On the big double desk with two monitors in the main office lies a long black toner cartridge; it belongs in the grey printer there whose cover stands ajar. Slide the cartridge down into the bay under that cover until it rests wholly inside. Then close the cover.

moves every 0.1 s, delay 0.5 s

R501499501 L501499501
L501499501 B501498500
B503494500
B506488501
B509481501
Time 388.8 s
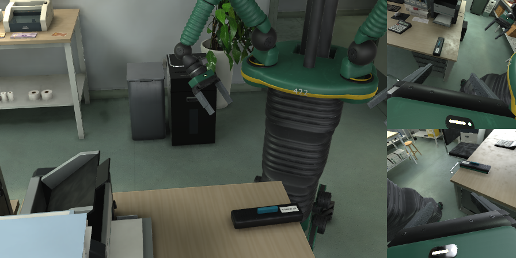C532 R529716632556567451436497423110e532606684 L656692577426566491487499599110e680597638

B511475501
R495500502 B514470501
B517465501
B520460502
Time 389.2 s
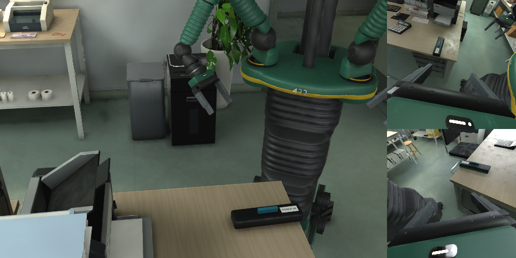C532 R528716632556567451436497423110e531606683 L656692577425566491487499599110e679597637

B521455502
B523451502
B525448502
B527444502
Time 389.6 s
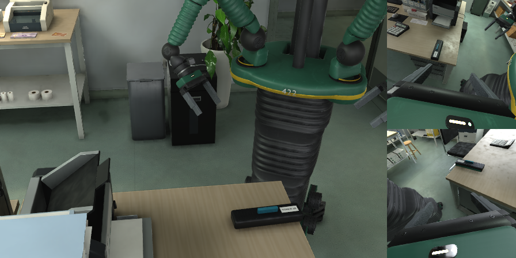C532 R515716631556567451436497423110e519607682 L642692576426566491487499599110e668597637

B528441502
B529439503
B530438503
B530437503
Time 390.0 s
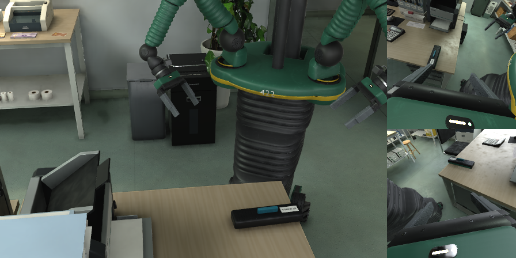C532 R492716628556567452437497423110e497607680 L620692575426566491486499599110e646597636

B530437502
B531437502
B531437503
B529439503
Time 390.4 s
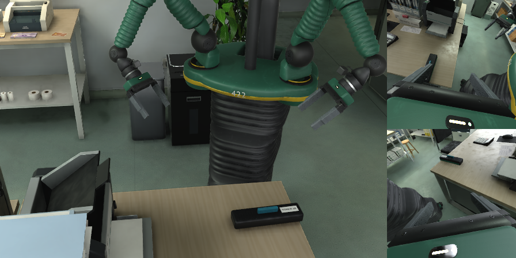C532 R463716625557567452437497422110e469607677 L591692573426566490486499599110e618597634

B528441502
B527443502
B526446502
B524450502
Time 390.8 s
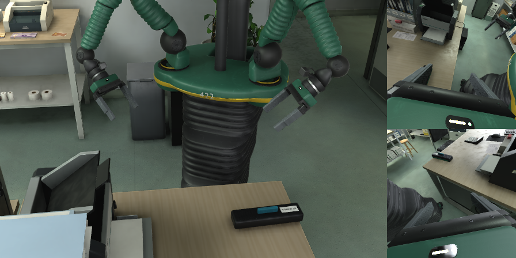C532 R436716622557567453438497422110e438606673 L564692570426566490485499599110e587597631

B522454502
B520459502
B517463502
B515468501
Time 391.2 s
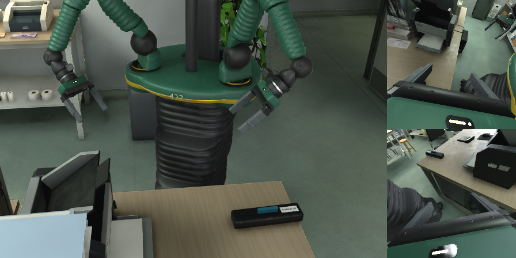C532 R406716618558567453439498421110e408606670 L535692568426567489484499599110e558597629

B513474501
B510480501
B506486501
B504492500
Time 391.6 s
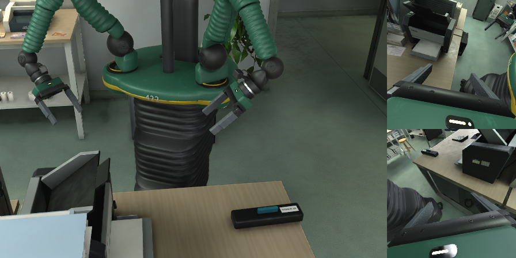C532 R381716615558567454439498421110e385606667 L510691565426567488484499599110e535597626

hold
hold
L502499500
hold
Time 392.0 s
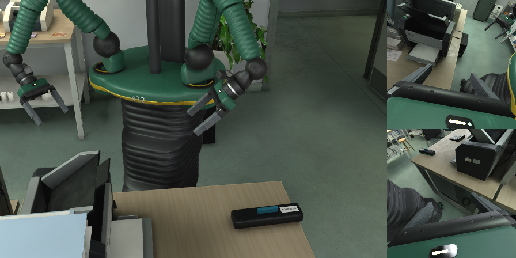C532 R369716613558567454439498420110e372606665 L499692564426567488483499599110e522597625

hold
L502501500500498500489
L507504499500495500500
L514510497500490500500
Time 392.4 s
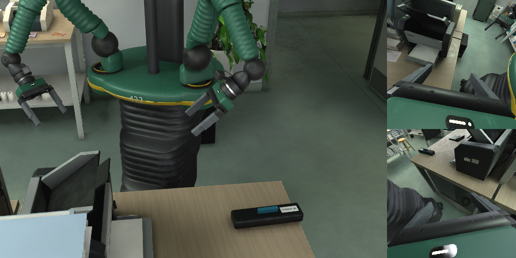C532 R369716613558567454439497420110e370606665 L498692564426566488483499599110e520597625

L519514495499486500500
L523517493499484500500
L526519492500482500500
L526520492500481500500
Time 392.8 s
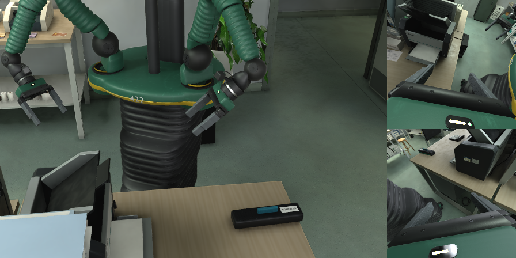C532 R368716613558567454439497421110e370606665 L499692563426566487481499598099e520597625

L526520492499481500500
L527520493499481500500
L527520493500481499500
L527519493500481499500
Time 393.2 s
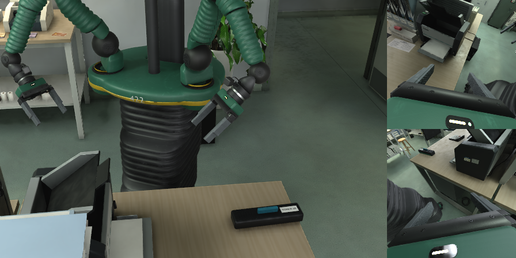C532 R369716613558567454439497420110e370606665 L507699560431566471461499592099e522597624

L527519493500481500500
L527519493499481500500
L527519493499481499500
L527520494500481499500
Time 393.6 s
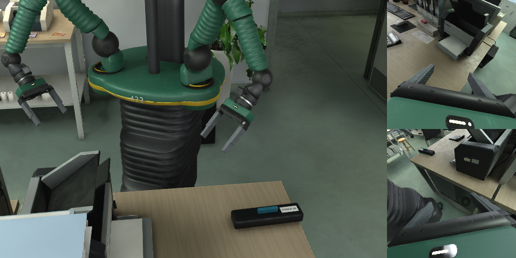C532 R369716613558567454439497420110e370606665 L518708557441565453437499578099e527600622

L527519494500481500500
L527519494499481500500
L527519494499481500500
L528520495499481499500
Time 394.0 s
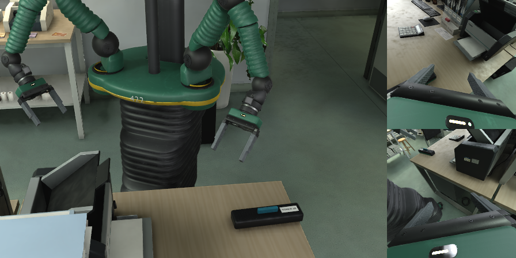C532 R369716613558567454439497420110e370606665 L530717553456565438418500557099e532603619

L528519495500481499500
L528519495500481500500
L527519495499481500500
L525517495499482499500
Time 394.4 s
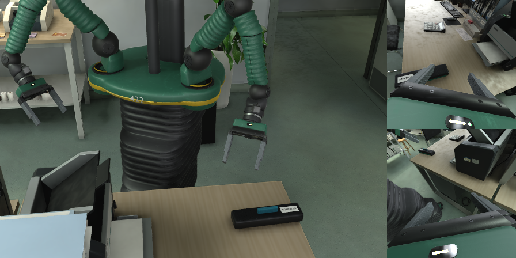C532 R369716613558567454439497420110e370606665 L541726550475565428405500533099e537607615

L523515495499484499500
L517510497499488499500
L510505499500493500500
L505501500500497500500
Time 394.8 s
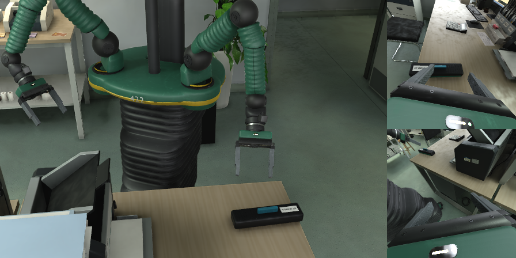C532 R369716613558567454439497421110e370606665 L553735548496565424400499505099e542614609

hold
hold
hold
hold
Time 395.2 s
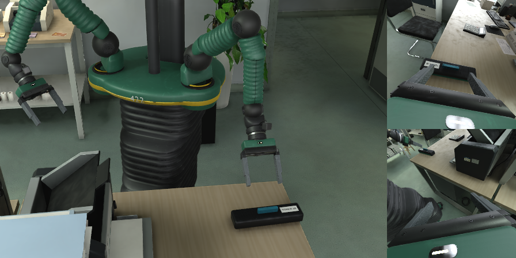C532 R369716613558567454439497421110e370606665 L562742546512564424401500485099e543620602

hold
L500497500
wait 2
L499498501
hold
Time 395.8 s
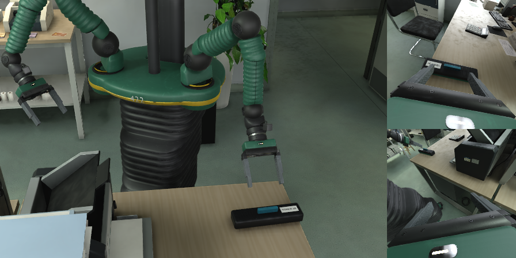C532 R369716613558567454439497420110e370606665 L562742546513564425401500483099e543621602

L500499500500500500496
L501503496
L501507491
L501513482
L501518476500501500500
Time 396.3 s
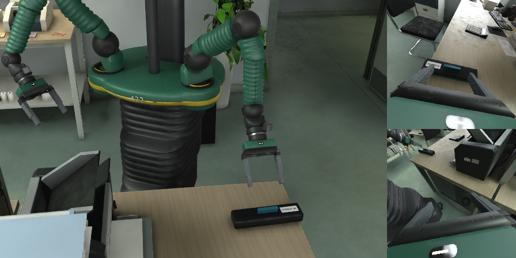C532 R369716613558567454439497420110e370606665 L562742546513564425401500483099e543621602

L501518478
L501515484
L501512488
L501511490
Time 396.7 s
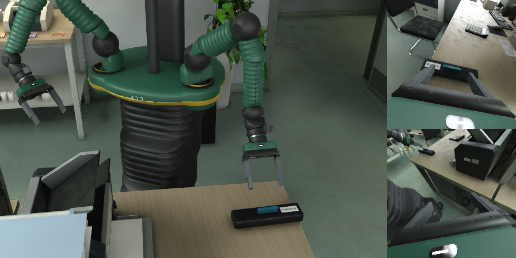C532 R369716613558567454439497421110e370606665 L562743544513564425401500484095e543622600

L501509492
L501507494500500500460
L501503497500500500460
L500500500500500500460
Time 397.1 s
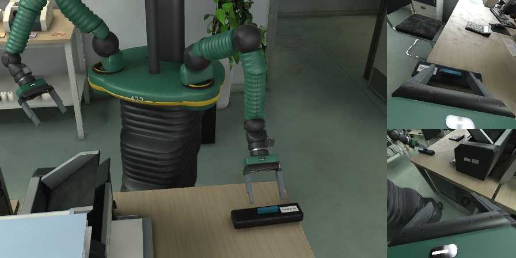C532 R369716613558567454439497420110e370606665 L563752534512565425401500485095e544630594

L500499501499500500460
L500499501499500500490
L500499500500500500490
L500499500500500500490
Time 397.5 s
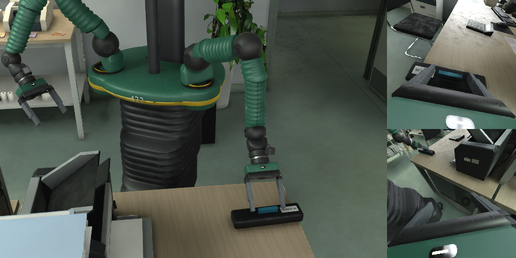C532 R369716613558567454439497421110e370606665 L563756530512565425401500484087e544635591

hold
hold
hold
L500493501
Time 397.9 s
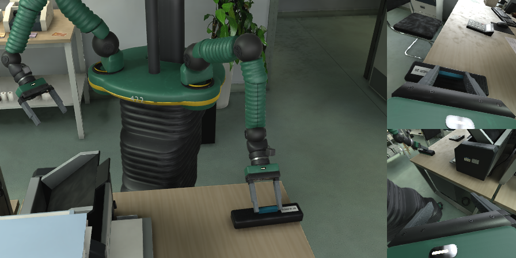C532 R369716613558567454439497421110e370606665 L564757530512564424401500484070e545636591

L500485501
L500472500
L499463501499502500500e496472517
L497461500499507500500e501472522
L495464499499512500500e505478523
L496470499499515499500e508484522
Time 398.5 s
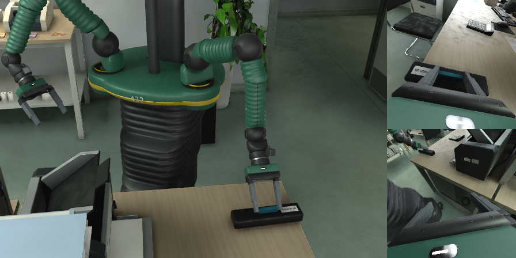C532 R369716613558567454439497421110e370606665 L563756530512565425401500484070e544635591

L495474498499517499500e509490520
L495476498499518500500e509493516
L495476499499519500500e507495512
L495475499499518499500e504496509
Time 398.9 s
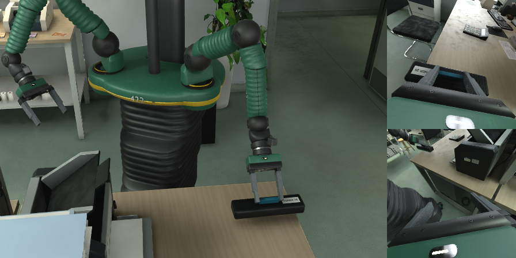C532 R369716613558567454439497420110e370606665 L563744529508565424401499489070e543625598

L495476499499518499500e501498505
L495476500499518500500
L494476500499518500500
L494476500499518500500
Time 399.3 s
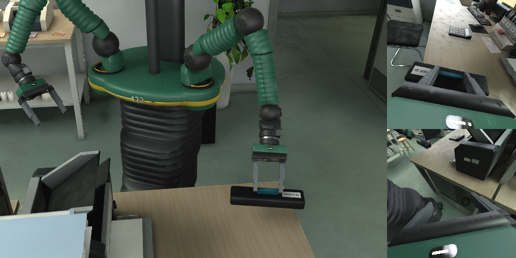C532 R369716613558567454439497420110e370606665 L561735528492565424401499510070e547619606

L495477500499518500500
L495477501499518500500
L494477501499517500500
L495478501499516500500
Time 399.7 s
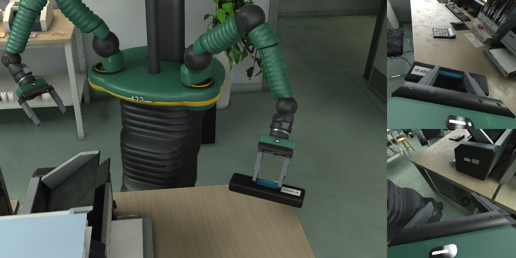C532 R369716613558567454439497420110e370606665 L559725528469565430408499540070e548618609

L496481501499514500500
L497485502499510500500
L498489502499506500500
L499493502499503500500
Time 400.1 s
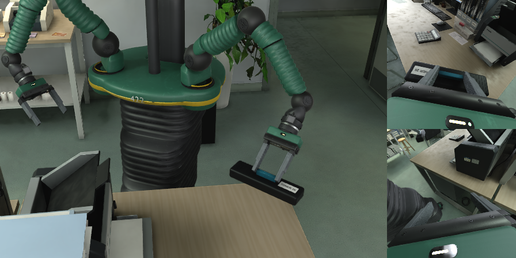C532 R369716613558567454439497420110e370606665 L556717528451565441423499564070e548619607

hold
hold
hold
hold
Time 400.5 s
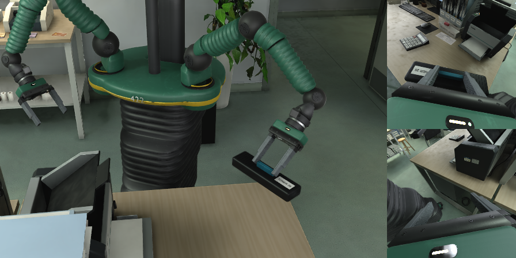C532 R369716613558567454439497420110e370606665 L555710528440565453438499578070e549622605

L499496502
hold
L499496502
L499496502
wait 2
B500500497
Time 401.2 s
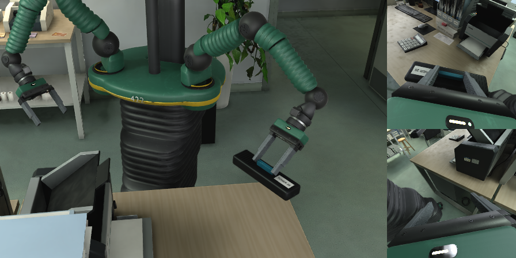C532 R369716613558567454439497420110e370606665 L555709528439564454440500580070e549622605

B500500486
B500500472
B500500459
B500499448
B500499439
R499499502 B501499432
